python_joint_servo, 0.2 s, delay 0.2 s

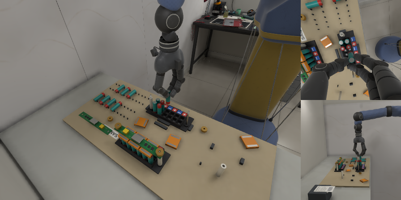R joints 101 61 -106 101 -84 6 -25, 718 -476 151, -3 3 -100, -90 43 4, 3, tips 0 -16 176, 15 16 178, -15 3 175. Torso joints 712. Base. Camera 1147 -312 529, -64 -37 -67, -46 88 -5
arm.servo_j([1.759, 1.069, -1.843, 1.771, -1.458, 0.101, -0.428])
arm.gripper.move(0.003)
arm.move_thumb(0.000, -0.016, 0.176)
arm.move_index(0.015, 0.016, 0.178)
arm.move_middle(-0.015, 0.003, 0.175)
torso.move(0.712)
base.move(0.000, 0.000, 0.000)

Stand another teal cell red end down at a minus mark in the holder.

arm.servo_j([1.815, 1.014, -2.025, 1.735, -1.355, 0.136, -0.458])
arm.gripper.move(0.000)
arm.move_thumb(0.000, -0.009, 0.173)
arm.move_index(0.015, 0.006, 0.175)
torso.move(0.714)
